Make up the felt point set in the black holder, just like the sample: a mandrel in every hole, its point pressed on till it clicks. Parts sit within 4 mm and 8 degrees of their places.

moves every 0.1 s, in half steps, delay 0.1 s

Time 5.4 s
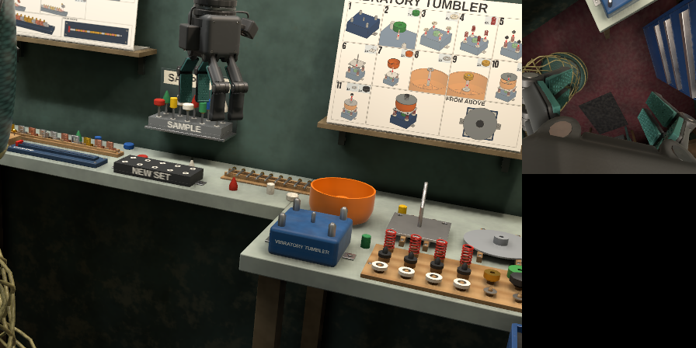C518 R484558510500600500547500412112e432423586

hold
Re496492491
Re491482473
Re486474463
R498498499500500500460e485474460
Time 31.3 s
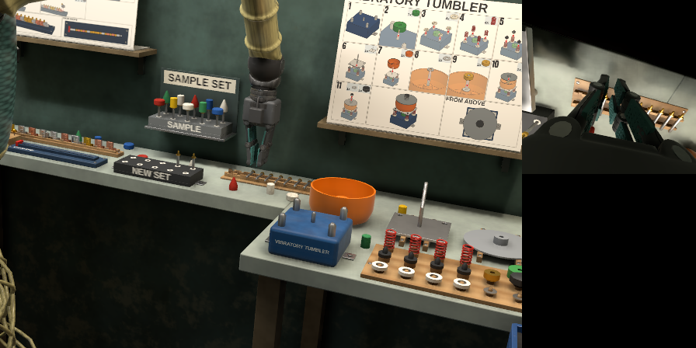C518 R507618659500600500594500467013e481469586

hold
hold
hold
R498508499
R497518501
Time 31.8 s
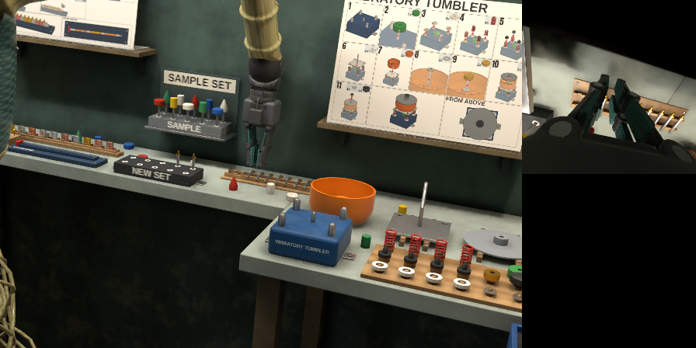C518 R507619659500600500594500467013e481469586

R497522501
R500518500
R500510500
hold
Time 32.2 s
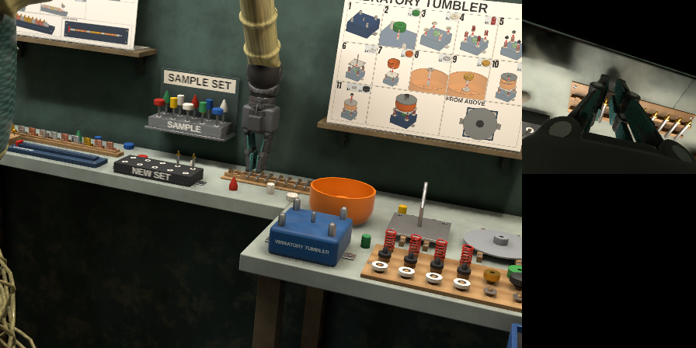C518 R507623659500600500594500467013e481472588

hold
R500500500500500500487
hold
hold
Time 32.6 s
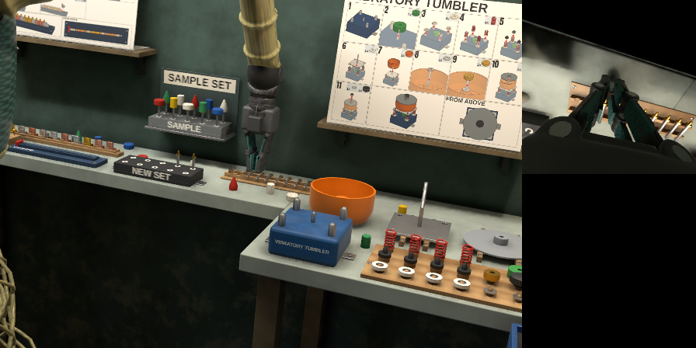C518 R507623659500600500594500467009e481472588

hold
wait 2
R500486500
R498470496
R487462487508498498500
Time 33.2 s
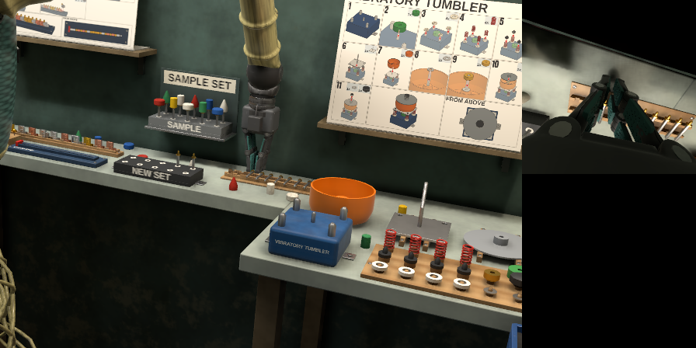C518 R507621659500600500594500467009e481469587

R477464473518496497500
R466468460528494497500
R459470453535492496500
R452470456538492496500
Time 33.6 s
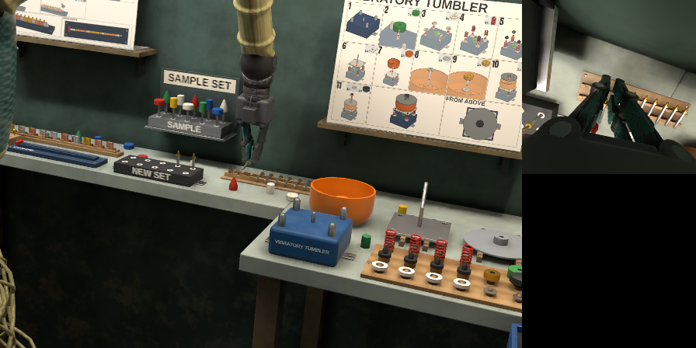C518 R501614653502599516596503471009e479458574

R451468462538492496500
R448466474538492496500
R445466482538492496500
R445466493538492496500
